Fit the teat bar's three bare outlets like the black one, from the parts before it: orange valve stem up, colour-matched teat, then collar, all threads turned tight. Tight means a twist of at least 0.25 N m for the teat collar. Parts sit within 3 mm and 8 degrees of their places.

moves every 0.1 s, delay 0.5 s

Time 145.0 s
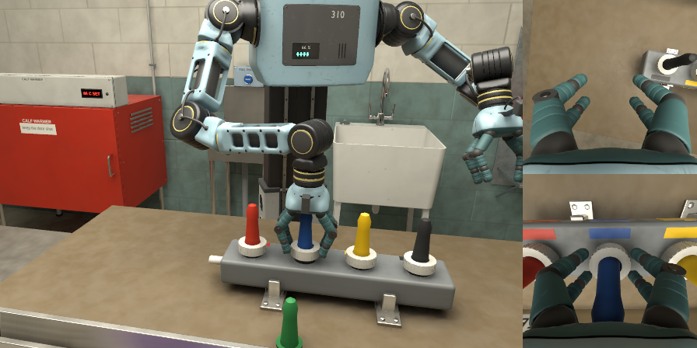C518 R521595427500600500598500480055t519464631i519536631m481536631r481465631e460544474 L616559431504590458400506503060t519538631i519462631m481462631r481538631e646526522

R499499500500429500500
R499499501500429500500
R499499501500428500500
R499500501501428500500
R499500500501429500500
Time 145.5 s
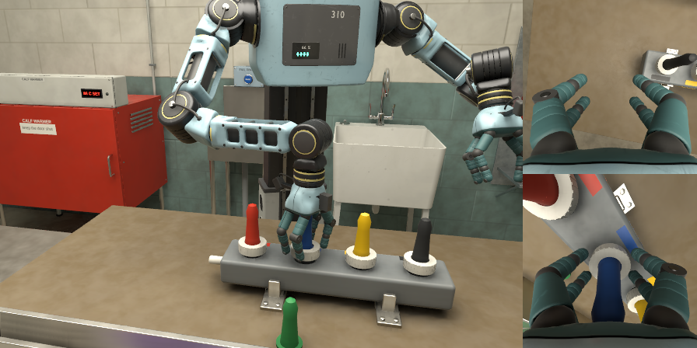C518 R521595427500600500565500576056t519464631i519536631m481536631r481464631e456537466 L616559431504590457400506503060t519538631i519462631m481462631r481538631e646526522

R499500500501429500500
R499499501500429499500
R499499501500428499500
R499499501500428500500
R499500501500429500500
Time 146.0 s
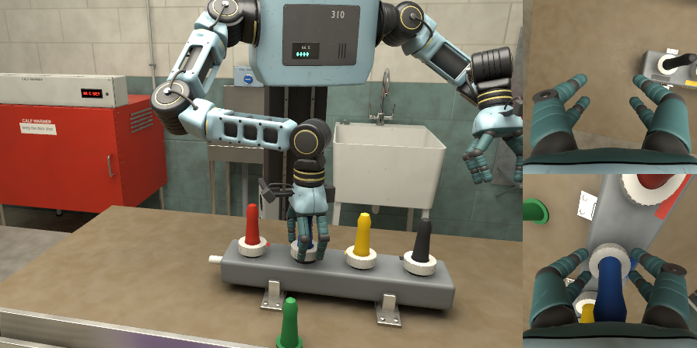C518 R521595427500600500472500596056t519464631i519536631m481536631r481464631e453531461 L616559431504590458400506503060t519538631i519462631m481462631r481538631e647526522

R499500501500429500500
R499500501501429500500
R499499501500428500500
R499499501500428500500
R499499501500429500500
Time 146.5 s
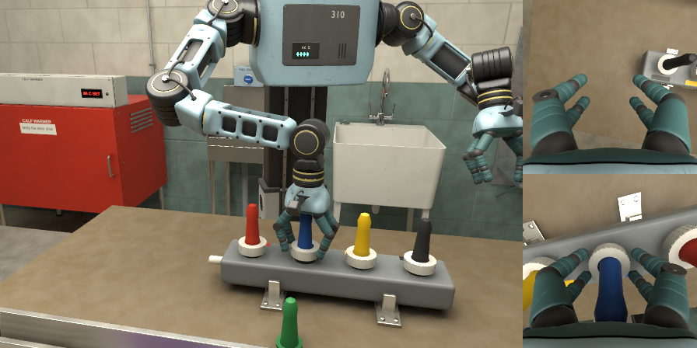C518 R521595427500600500405500530056t519464631i519536631m481536631r481464631e452525457 L616559431504590458400506503060t519538631i519462631m481462631r481538631e647526522

R499500500500441500500
R499500500500462500500
hold
hold
R499500501501498500500
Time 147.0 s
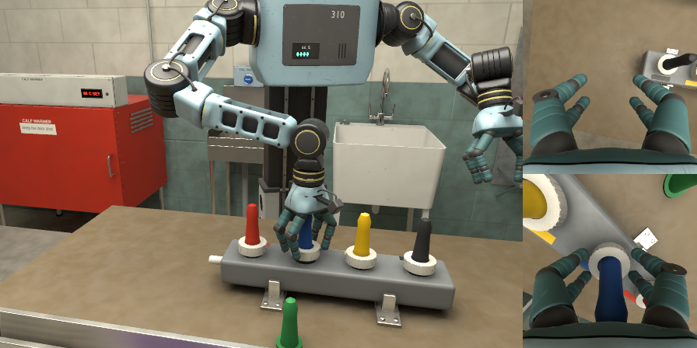C518 R521595427500600500423500437056t519464631i519536631m481536631r481464631e452520453 L616559431504590458400506503060t519538631i519462631m481462631r481538631e647526522

hold
hold
hold
Rt500505500i500495500m500495500r500505500
R500499501499504500500
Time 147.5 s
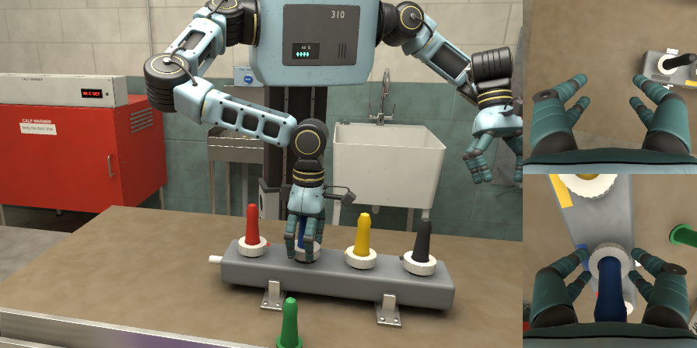C518 R521595427500600500465500406056t519464631i519536631m481536631r481464631e452518452 L616559431504590458400506503060t519538631i519462631m481462631r481538631e647526522

R500499501499522500500t500505500i500495500m500495500r500505500
R500499501499543500500t500505500i500495500m500495500r500505500
R500500501500560500500t500501500i500499500m500499500r500501500
R499500501500567499500t500507498i500490498m500490498r500510498
R499500500500570500500t500515496i500477494m500478494r500522494
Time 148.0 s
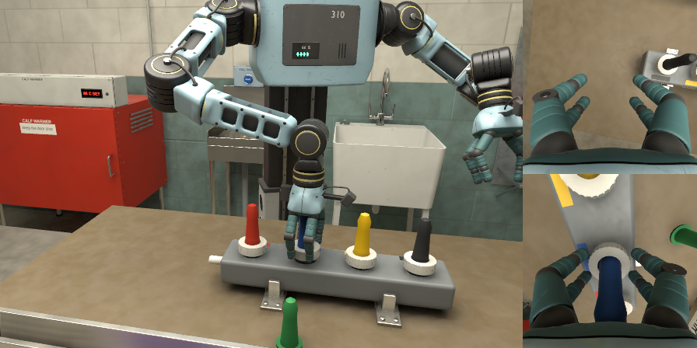C518 R521595427500600501466501406054t519465631i519536631m481535631r481464631e452518452 L616559431504590458400506503060t519538631i519462631m481462631r481538631e647526522

R499500501499571500500t500520494i500469489m500469489r500531489
R499500501499571500500t500518495i500473491m500473491r500528491
R499500501499571500500t499515496i500476492m500476492r500524492
R499500501500571499500t499513497i500479494m500479494r500522494
R499500500500571500500t499512498i500481495m500481495r500520495e503516511
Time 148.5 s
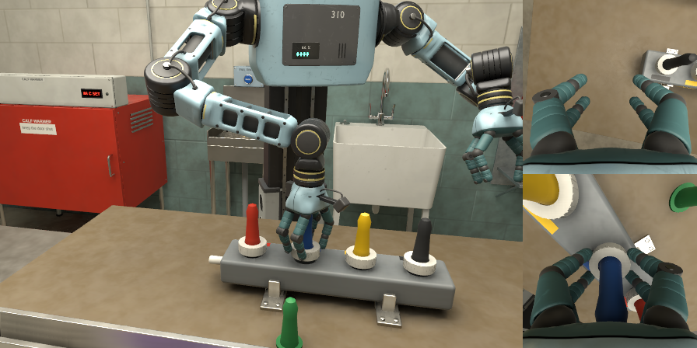C518 R522595427500600500422500438044t519470631i519530631m481530631r481470631e452520453 L616559431504590458400506503060t519538631i519462631m481462631r481538631e647526522

R499500500500571500500t499511498i500482495m500483495r500518495
R499500500500571500500i500483496r500517496
R499500500499572500500t499510498i500484496m500484496r500516496
R499500500499572500500t500509498i500485496m500485496
R499500501499571500500r500515496
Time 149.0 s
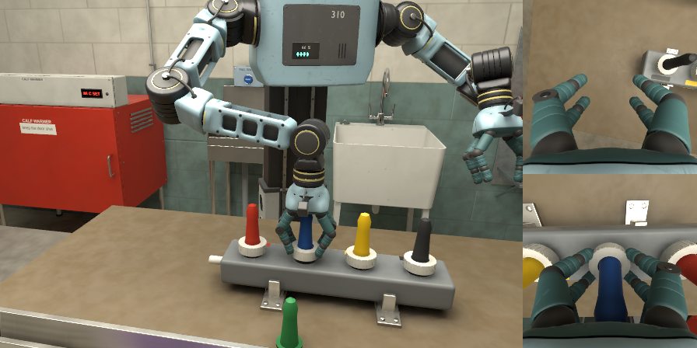C518 R521595427500600500405500530040t519472630i519528631m481528631r481471630e452525456 L616559431504590458400506503060t519538631i519462631m481462631r481538631e647526522

R499500501500571500500i500485496m500486496
R499500501500571500500
R499500501500569500500t499508498i500486496
R499500501500557500500r500514497
R499500501500543500500i500485496
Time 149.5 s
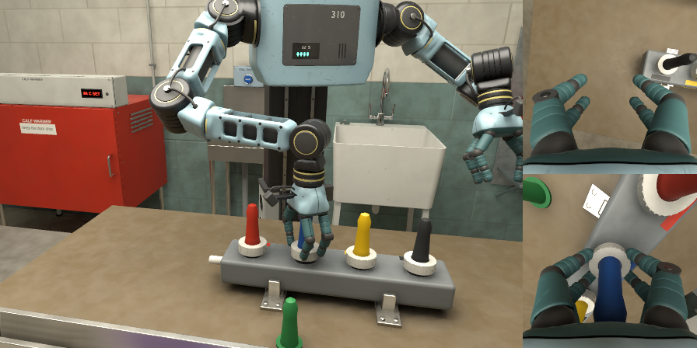C518 R522595427500600500472500596041t519472631i519529631m481528631r481471631e453531461 L616559431504590457400506503060t519538631i519462631m481462631r481538631e646526522

R499500501500531500500
R499500501499526500500t499509498i500484496m500484496r500515496
R499500501499524500500
R499500501500526500500
R499500501500538500500
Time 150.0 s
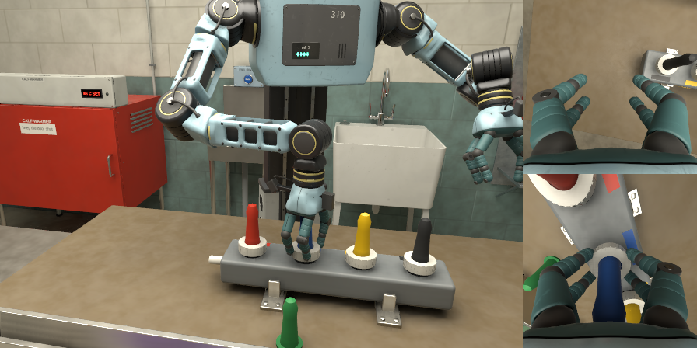C518 R522596427500600500562500579041t519472630i519529631m481529631r481471630e455537466 L616559431504590458400506503060t519538631i519462631m481462631r481538631e646526522

R499500501500552500500
R499500501500563500500
R499500501500565500500
R499500501500549500500
hold
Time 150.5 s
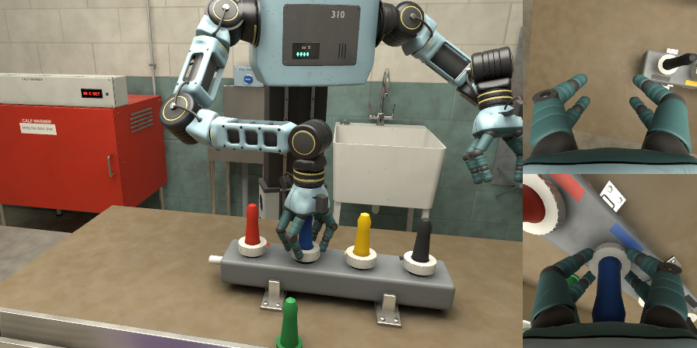C518 R522596427500600500586500552041t519472630i519529631m481529631r481471630e456539468 L616559431504590458400506503060t519538631i519462631m481462631r481538631e646526522

hold
hold
hold
hold
R499500501500499500500t500505499i500492498m500492498r500508498
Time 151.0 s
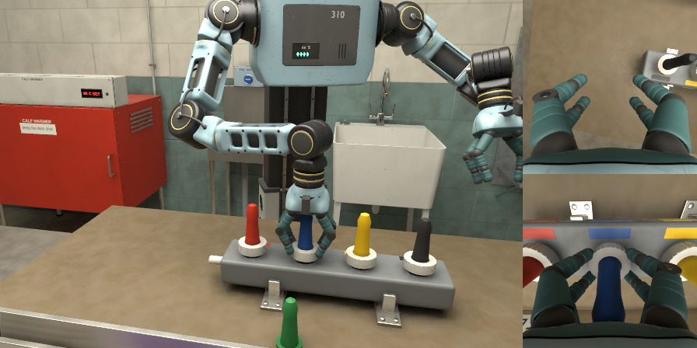C518 R521596427500600500597500475041t519472630i519529631m481528631r481471630e460544473 L616559431504590458400506503060t519538631i519462631m481462631r481538631e646526522

R499500501500498500500t500499500i500499500m500499500r500501500
R499500501500496500500t500498500i500502500m500502500r500498500
R499500501500491500500t500496500i500504500m500504500r500496500
R499500501500474500500t500494500i500506500m500506500r500494500
R499500501500456500500i500506500m500506500r500494500
R499500500500442500500i500504500m500504500r500496500
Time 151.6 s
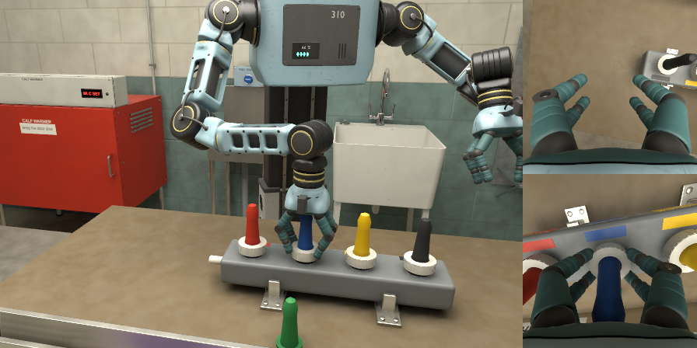C518 R521596427500600500594500466041t519472630i519529631m481529631r481471630e461544474 L616559431504590458400506503060t519538631i519462631m481462631r481538631e646526522

R499500500500435500500i500501500
R499500500500433500500
R499500501500432500500
R499500501500432500500e493487488
R499500501500431500500
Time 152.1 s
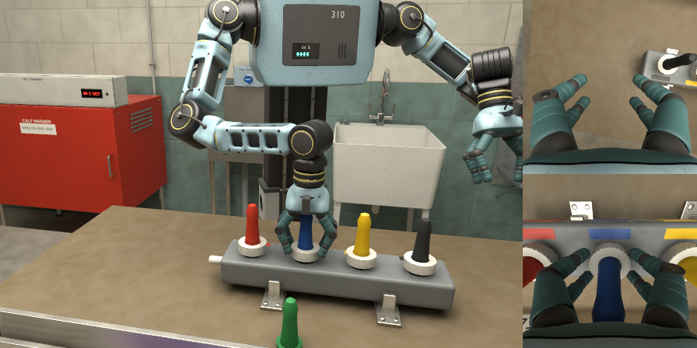C518 R521596427500600500599500489053t519465630i519535631m481534631r481465631e459543472 L616559431504590458400506503060t519538631i519462631m481462631r481538631e646526522

R499500501501431500500
R499500501501431500500
R498500501500432500500
R499500500500432500500
R499500501500432500500
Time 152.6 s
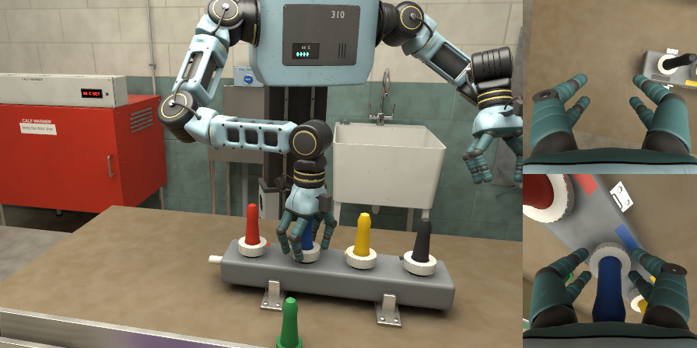C518 R522596427500600500576500565055t519464630i519536631m481536631r481464630e455537466 L616559431504590458400506503060t519538631i519462631m481462631r481538631e646526522

R499500501500432500500
R499500501500432500500
R499500501501432500500
R499500501501432500500
R499500500500432500500
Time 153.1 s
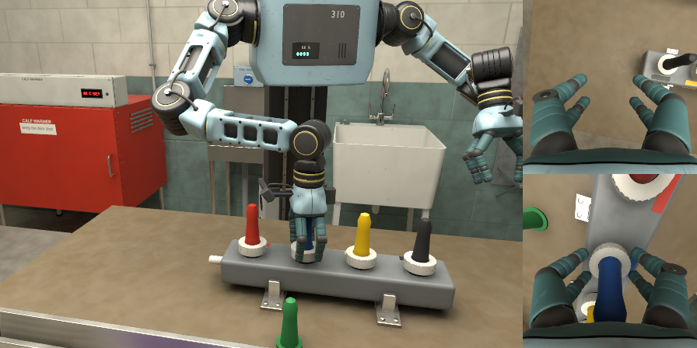C518 R521596427500600500482500598055t519464630i519536631m481536631r481464630e453531461 L616559431504590458400506503060t519538631i519462631m481462631r481538631e646526522

R499500501500431500500
R499500501500435500500
R499500501500452500500
hold
hold
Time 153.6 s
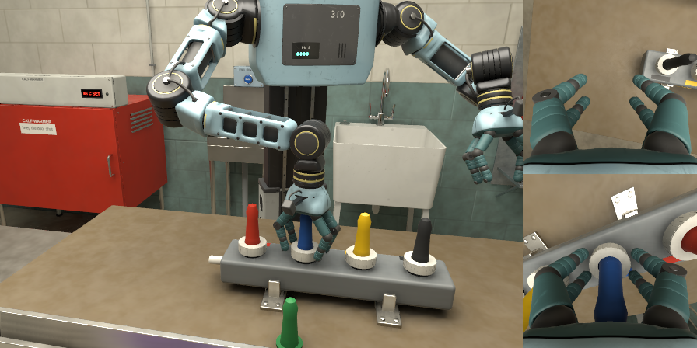C518 R521596427500600500410500544055t519464630i519536631m481536631r481464630e452526457 L616559431504590458400506503060t519538631i519462631m481462631r481538631e646526522

hold
hold
hold
Rt499505500i500495500m500490500r500510500
R500500501501503500500
